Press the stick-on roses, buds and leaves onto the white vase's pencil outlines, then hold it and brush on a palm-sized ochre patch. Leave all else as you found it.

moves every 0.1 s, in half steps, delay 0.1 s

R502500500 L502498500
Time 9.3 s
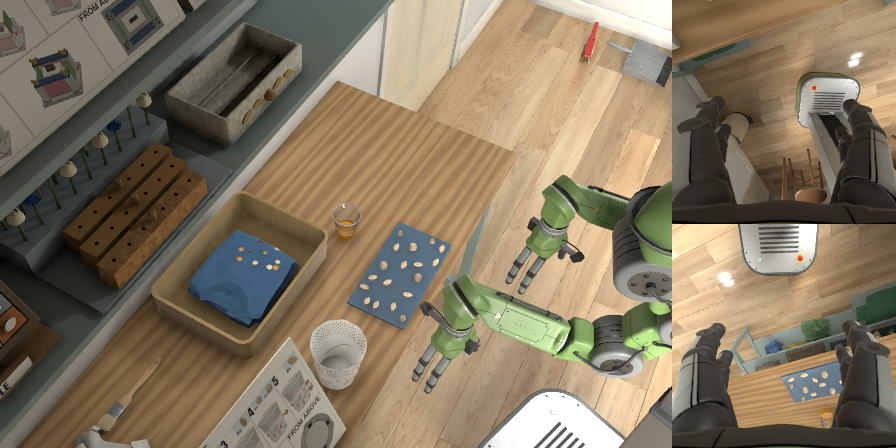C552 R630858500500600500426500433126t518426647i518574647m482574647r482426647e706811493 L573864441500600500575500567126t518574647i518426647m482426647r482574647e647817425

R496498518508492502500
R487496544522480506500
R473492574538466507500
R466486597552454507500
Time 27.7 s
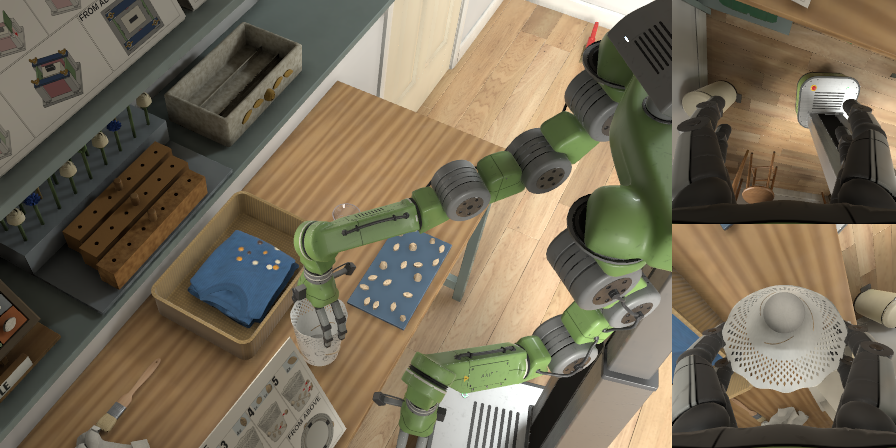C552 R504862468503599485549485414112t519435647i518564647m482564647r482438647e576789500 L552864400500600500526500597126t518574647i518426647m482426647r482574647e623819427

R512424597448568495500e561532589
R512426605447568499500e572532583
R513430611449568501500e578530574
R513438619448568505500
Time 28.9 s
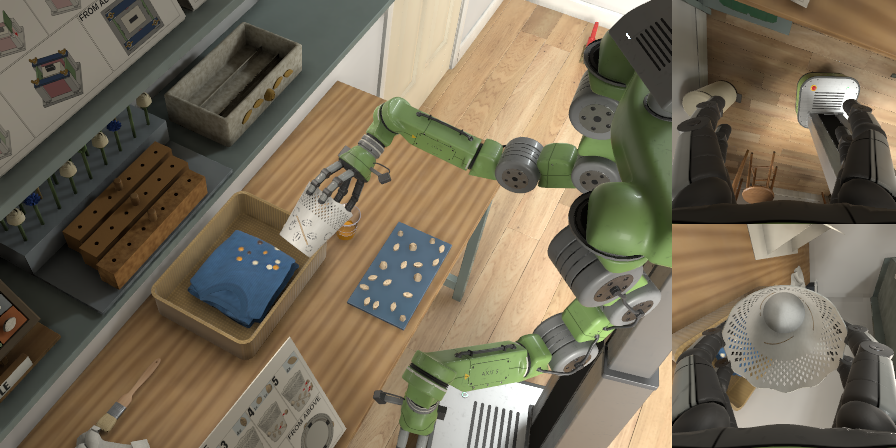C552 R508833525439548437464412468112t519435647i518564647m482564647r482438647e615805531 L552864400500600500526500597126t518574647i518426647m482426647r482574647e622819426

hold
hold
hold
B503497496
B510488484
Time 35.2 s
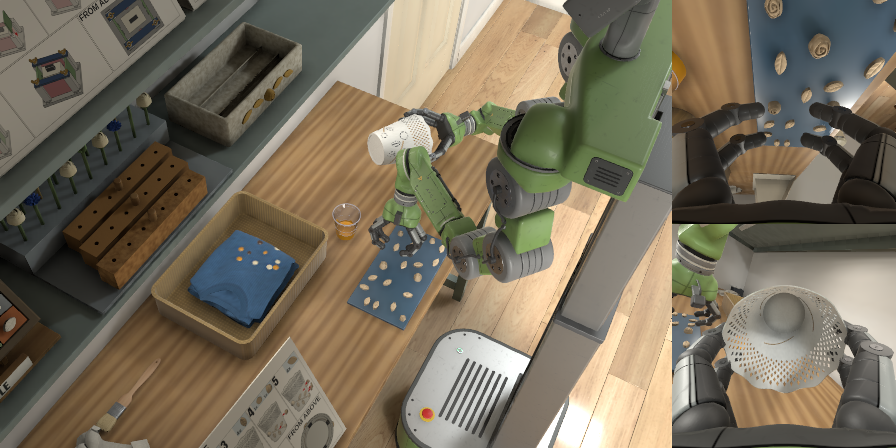C552 R568862606411488456463461584112t519435647i518564647m482564647r482438647e636815579 L553890535486594469590499456042t518531633i518474631m482474631r482526631e588822482

R513504500492500499500i501457501m501458501r501538501 L501522510501512502500t500501501i500506498m500506498r500494498
Ri501457501m501458501r501539501e504512492 Lt500500499i500501500m500501500r500499500e501512502
R500498497i501457501m501458501r501538501e502512490 L500502497t500497499i500504499m500504499r500496499
R500498497500500500500i501457501m501458501r502538501 Lt500496499i500498501m500498501r500502501
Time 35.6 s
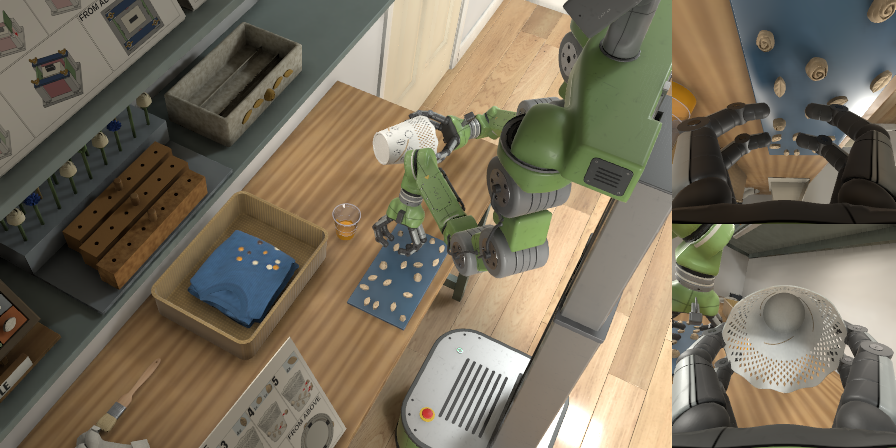C552 R571863607411486457463466587112t519435647i518564647m482564647r482438647e637817580 L553894538482594470586500449034t518527631i518478630m482478630r482522630e588824484

Ri501457501m501458501r502538501 Lt500497500
Ri502457501m502458501r502538501
Ri502457501m502458501r502538501
Ri502457501m502458501r502538501
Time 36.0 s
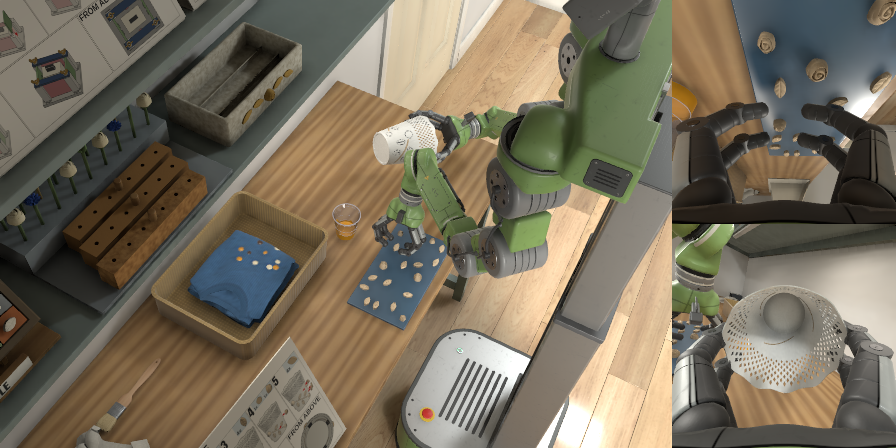C552 R571863607411486457463466587112t519435647i518564647m482564647r482438647e637818579 L553894538482594470586500449032t518524631i518476631m482476631r482524631e588824484

R499500496i502457501m502458501r502538501 L500500494
Ri502457501m502458501r502538501 L500502494
R500500494i502457501m502458501r502538501
Ri502457501m502458501r502538501
Ri502457501m502458501r502538501
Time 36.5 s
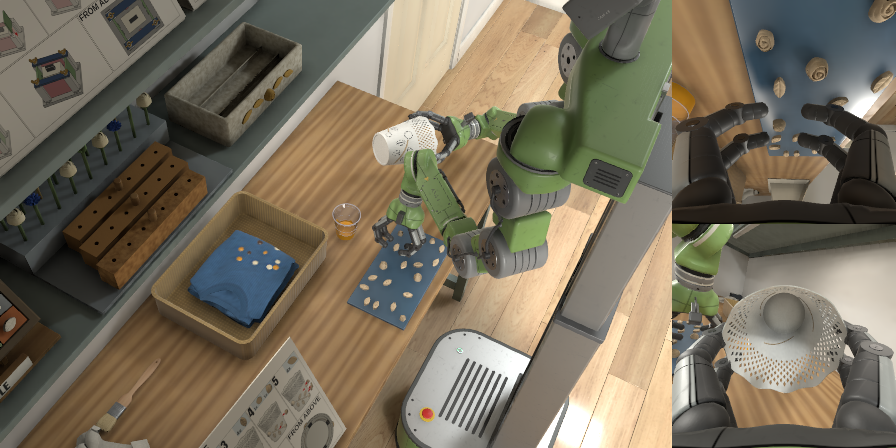C552 R571864606411486457463466587112t519435647i518564647m482564647r482438647e637818579 L553894538482594470586500449032t518524631i518476631m482476631r482524631e588824484

R502502499i502457501m502458501r502538501 L502502499t500499500i500501500m500501500r500499500
Ri502457501m502458501r502538501 L501506502t500494500i500505500m500505500r500495500
Ri502457501m502458501r502538501 L500510506
Ri502457501m502458501r502538501 L499510508i500504500m500504500r500496500
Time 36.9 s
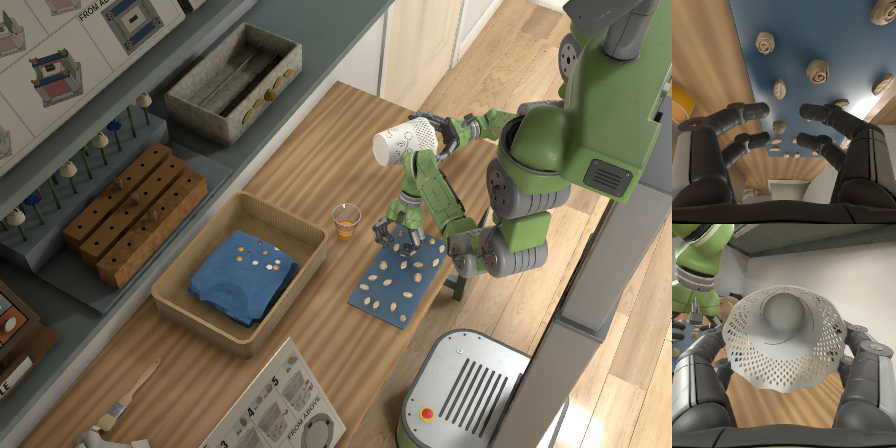C552 R571864606411486457463466587112t519435647i518564647m482564647r482438647e637818580 L553895539482594470586500449024t518520631i518480631m482480631r482520631e588824485

Ri502457501m502458501r502538501 L500510506t500500499i500504498m500504498r500496498
Ri502457501m502458501r502538501 L501512502t500494496i500512494m500512494r500488494
Ri502457501m502458501r502538501 L502518499t500501500i500501500m500501500r500499500
Ri502457501m502458501r502538501 L500518497t500496499i500507498m500507498r500493498
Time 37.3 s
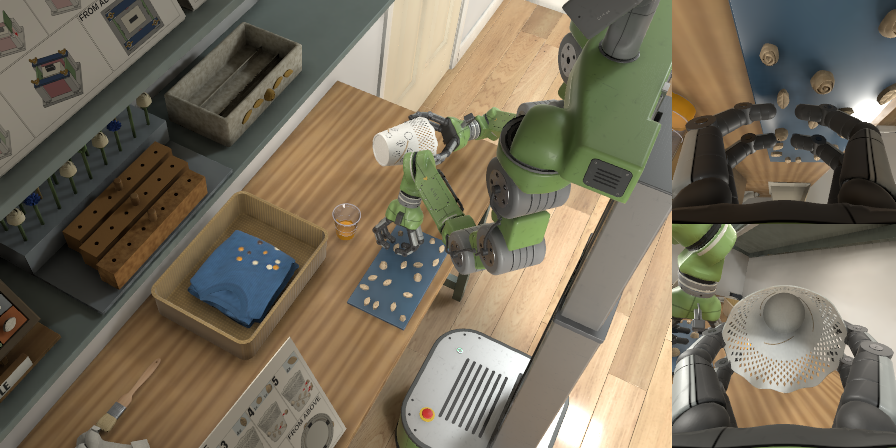C552 R571864607411486457463466587112t519435647i518564647m482564647r482438647e637818580 L553898540482594470586500449014t518516628i518487627m482487627r482513627e588824486

Ri502457501m502458501r502538501 L500514497t500502502i500494503m500494503r500506503
Ri502457501m502458501r502538501 L500506497
Ri502457501m502458501r502538501 Li500493503
Ri502457501m502458501r502538501 Li500492504
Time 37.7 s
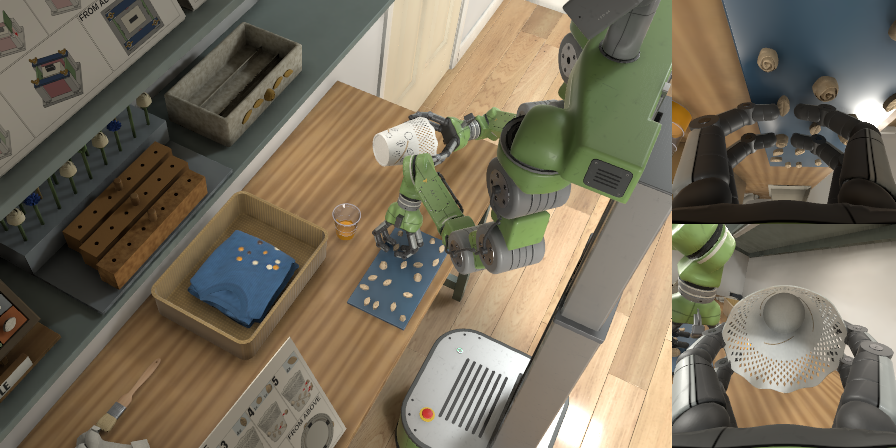C552 R571864606411486457463466587112t519435647i518564647m482564647r482438647e637818580 L553900540482594470586500449014t518517630i518487627m482483630r482517630e587824487

Ri502457501m502458501r502538501 Li500492505
Ri502457501m502458501r502538501 Li500491505
R500498497510502505500i502457501m502458501r502538501 Li500497502
R500496497524504513500i502457501m502457501r502538501 Li500501499
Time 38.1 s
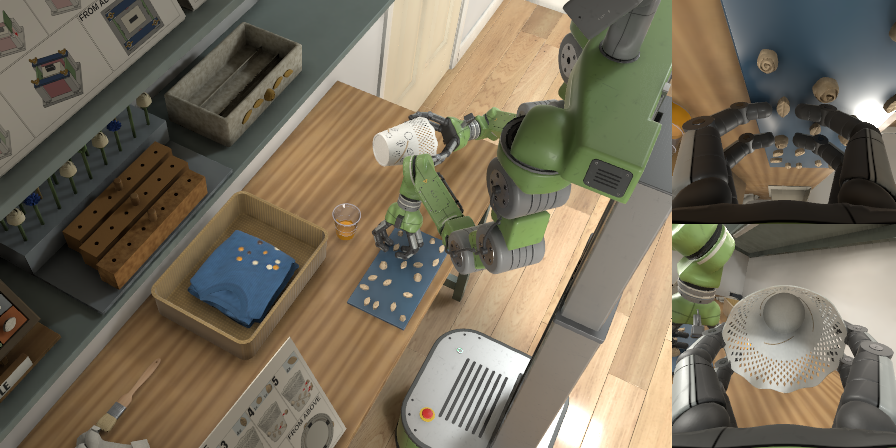C552 R571864607411486457464464586112t519435647i518564647m482564647r482438647e637818580 L553900540482594470586500449023t518518630i518480632m482482630r482518630e587824487

R502496496541506520500i502457501m502457501r502538501 Li500502499
R500496497550508525500i502457501m502458501r502538501
R502498496556510529500i502457501m502458501r502538501
R500498497561510529500i502457501m502458501r502538501 Li500501500
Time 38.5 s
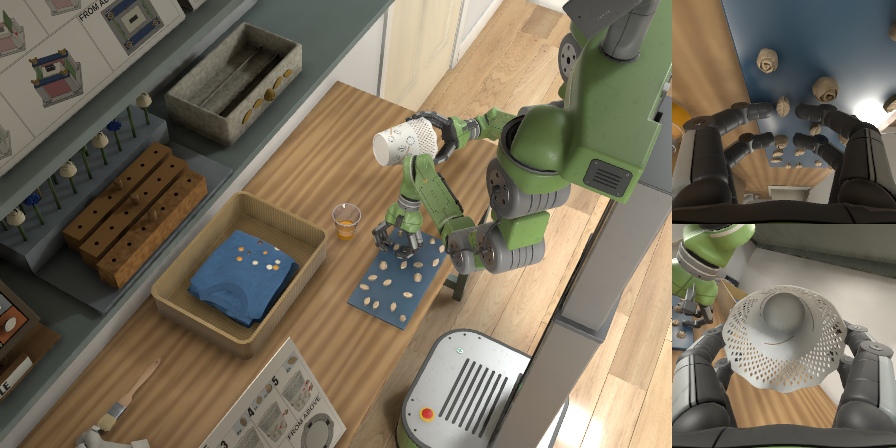C552 R571864606411486457477433570112t519435647i518564647m482564647r482438647e638820578 L553900540482594470586500449021t518518630i518481631m482482630r482518630e587824487

R500498497567510532500i502457501m502458501r502538501
R500498497571510534500i502457501m502458501r502538501
R500498497574512537500i502457501m502458501r502538501
R500498497576512538500i502457501m502458501r502538501
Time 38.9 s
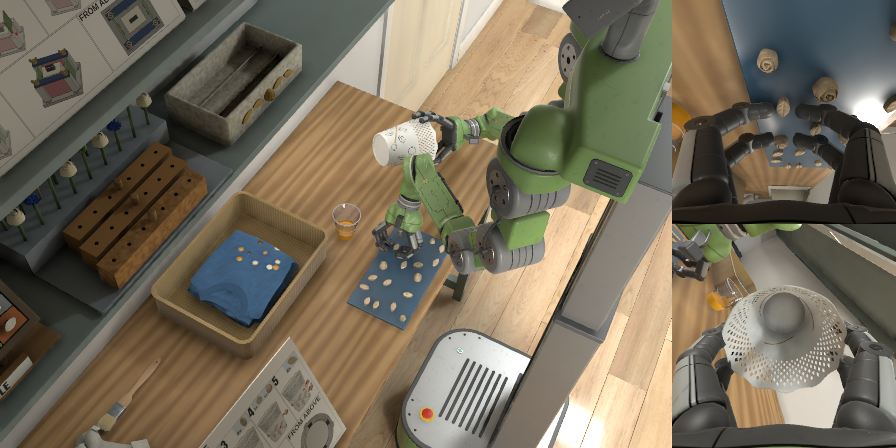C552 R571864606411486457501405530112t519435647i518564647m482564647r482438647e638823576 L553900540482594470586500449020t518518630i518482631m482482630r482518630e587824487

R500498497579512538500i502457501m502458501r502538501
R502496499579514538500i502457501m502458501r502538501
R503498497579514538500i502457501m502458501r502538501
R502498496579512538500i502457501m502458501r502538501
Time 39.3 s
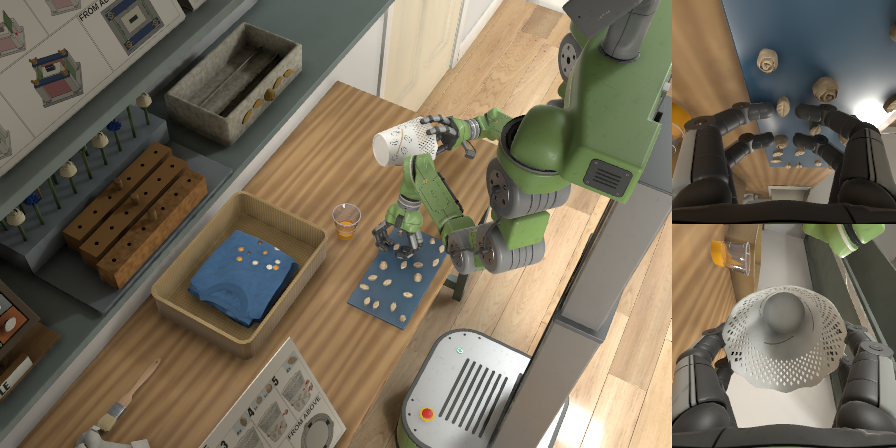C552 R571864607411486457527407474112t519435647i518564647m482564647r482438647e638825574 L553900540482594470586500449020t518518630i518482631m482482630r482518630e587824487

R500498497578512539500i502457501m502458501r502538501
R500498497576512538500i502457501m502458501r502538501
R500498497572512536500i502457501m502458501r502538501
R500496497570510533500i502457501m502457501r502538501
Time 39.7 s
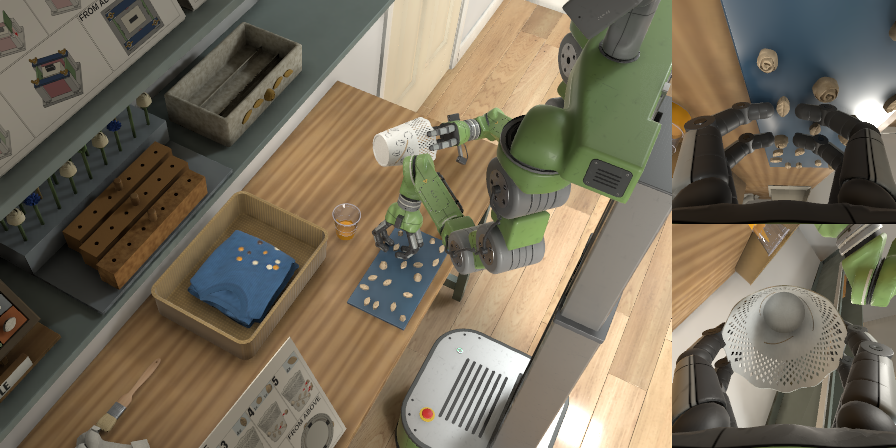C552 R571864606411486457543443430112t519435647i518564647m482564647r482438647e639826573 L553900540482594470586500449020t518518630i518482631m482482630r482518630e587824487

R500496497563510531500i502457501m502457501r502538501
R500498497559510529500i502457501m502457501r502538501
R502498496552508527500i502457501m502457501r502538501
R502498499546508524500i502457501m502457501r502538501
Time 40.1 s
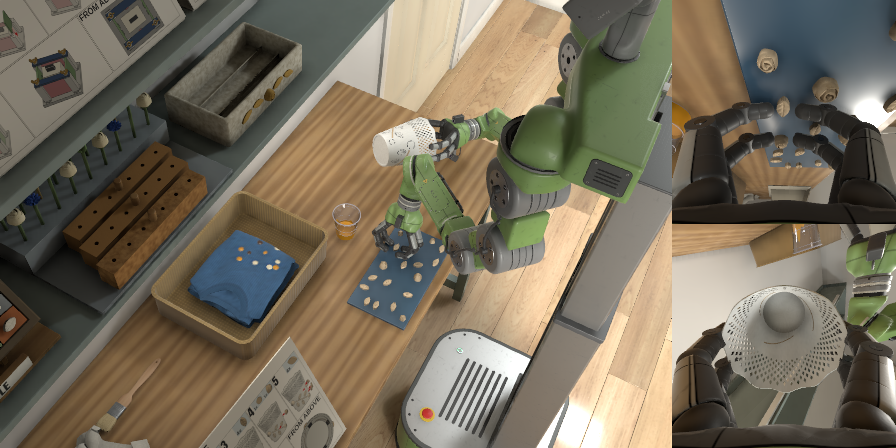C552 R571864606411486457545487412112t519435647i518564647m482564647r482438647e639827572 L553900540482594470586500449020t518518630i518482631m482482630r482518630e587824487

R502498499531506515500i502457501m502457501r502538501
R500498497515502506500i502457501m502457501r502538501
R500498497504500502500i502457501m502457501r502538501
R500498497t499525503i502457501m502457501r502538501
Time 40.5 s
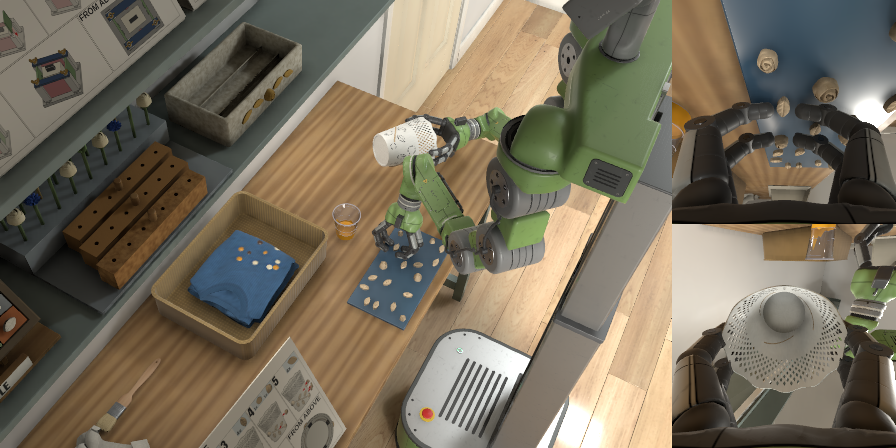C552 R571864607411486457543503410112t519435647i518564647m482564647r482438647e639827572 L553900540482594470586500449020t518518630i518482631m482482630r482518630e587824487

Ri502457501m502457501r502538501
Ri502457501m502457501r502538501
Ri502457501m502457501r502538501
R502496496i502457501m502457501r502538501
R502494496i502457501m502457501r502538501
R500494497i502457501m502457501r502538501
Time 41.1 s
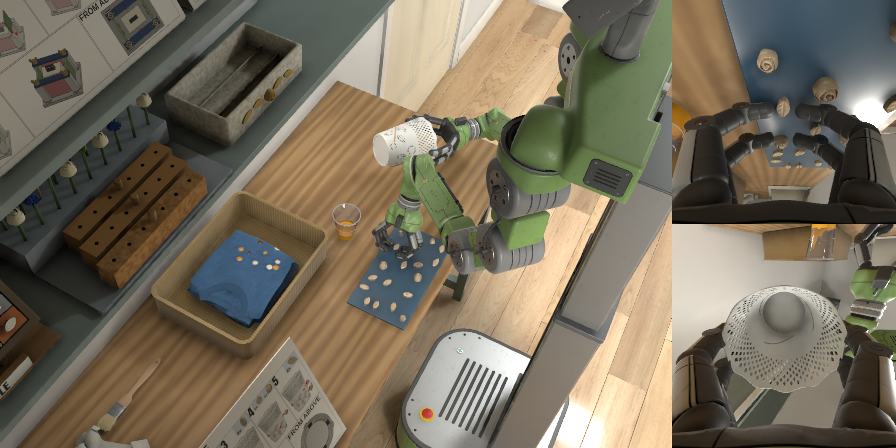C552 R571864606411486457543503410112t518435647i518564647m482564647r482438647e639827572 L553900540482594470586500449020t518518630i518482631m482482630r482518630e587824487

Ri502457501m502457501r502538501
Ri502457501m502457501r502538501
Ri502457501m502457501r502538501
Ri502457501m502457501r502538501 Lt500497500i500503500m500503500r500497500
Ri502457501m502457501r502538501 L500500497t500495500i500505500m500504500r500496500
Ri502457501m502457501r502538501 L500502497i500505500m500505500r500495500
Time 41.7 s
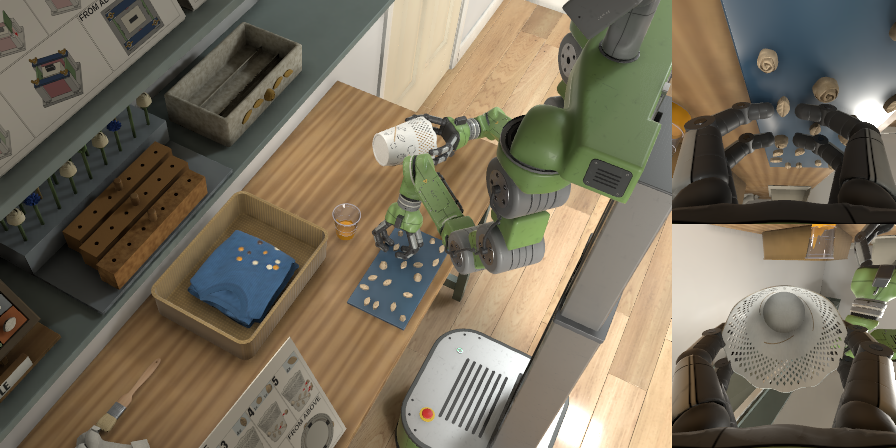C552 R571864606411486457543503410112t518435647i518564647m482564647r482438647e639827572 L553900540482594470586500449018t518516630i518483631m482483630r482517630e587824487

Ri502457501m502457501r502538501 L500500497t500497500i500505500m500505500r500495500
Ri502457501m502457501r502538501 L502498499t500497500i500501500m500505500r500495500
Ri502457501m502457501r502538501 Li500499499m500505500r500495500
Ri502457501m502457501r502538501 Lt500499500i500499499m500505500r500495500
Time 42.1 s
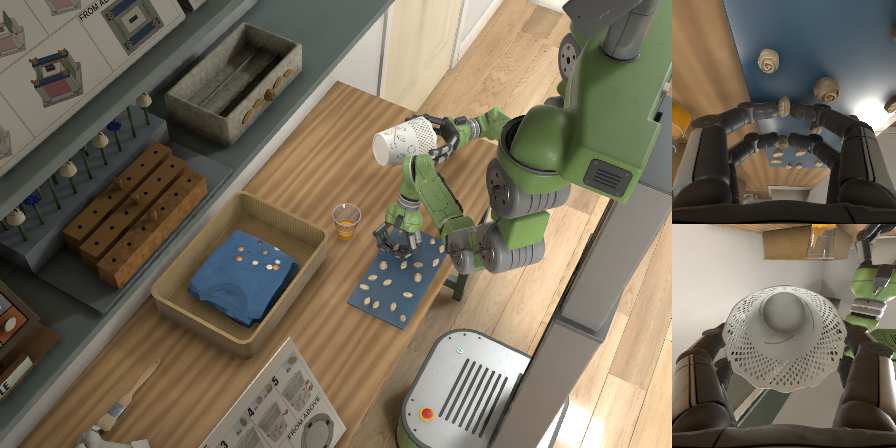C552 R571864606411486457543503410112t518435647i518564647m482564647r482438647e639827572 L553901540482594470586500449010t518512630i518486631m482489630r482511630e587824487

Ri502457501m502457501r502538501 Lt500502500m500505500r500495500
Ri502457501m502457501r502538501 Lm500505500r500495500
Ri502457501m502457501r502538501 Lt500498499i500503499m500502499r500498499
Ri502457501m502457501r502538501 Lt500494498i500507497m500505496r500495496
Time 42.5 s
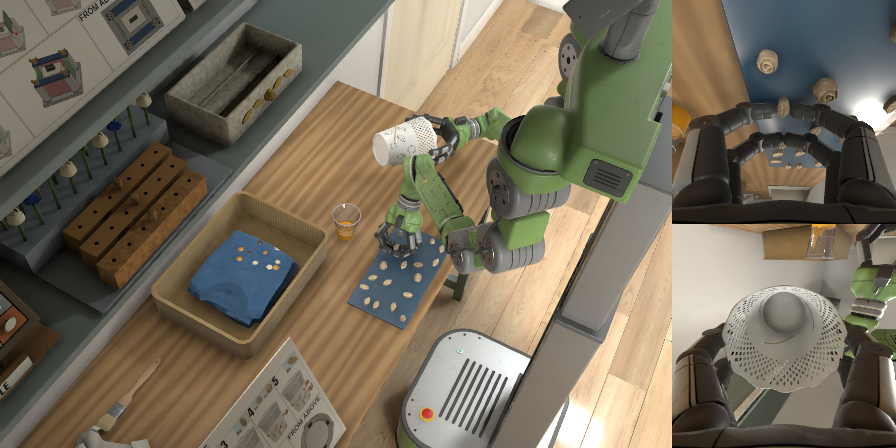C552 R571864606411486457543503410112t518435647i518564647m482564647r482438647e639827572 L553900540482594470586500449012t518513630i518485630m482493631r482507631e587824487

Ri502457501m502457501r502538501 Lt500494498i500508497m500506496r500494496
Ri502457501m502457501r502538501 L500498497t500496499i500505498m500504498r500496498
Ri502457501m502457501r502538501
Ri502457501m502457501r502538501 L500498497
Ri502457501m502457501r502538501 L500496497m500504498r500496498
Ri502457501m502457501r502538501 L500494497t500497498
